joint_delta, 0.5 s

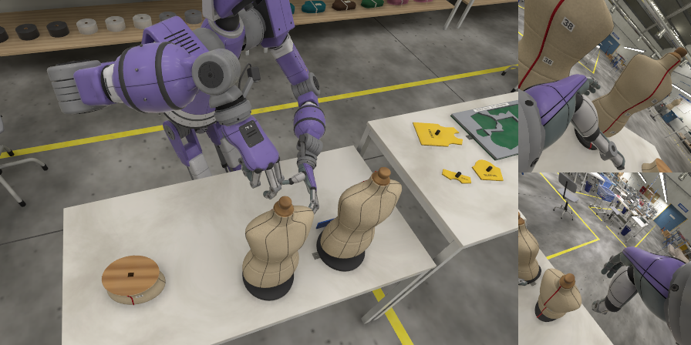R joints -6 113 52 105 92 -78 42, 476 -340 1262, 1 0 -100, 99 -15 1, 60, tips 15 9 124, 24 84 126, 7 84 126, -10 40 66. L joints 48 25 -59 96 66 -13 50, 450 -127 930, -15 -95 -26, -99 16 0, 96, tips 15 29 113, 21 -122 113, 3 -122 115, -13 -123 111. Torso joints 475. Base. Camera 715 -674 1788, -36 51 -78, 76 65 7

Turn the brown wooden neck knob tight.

done
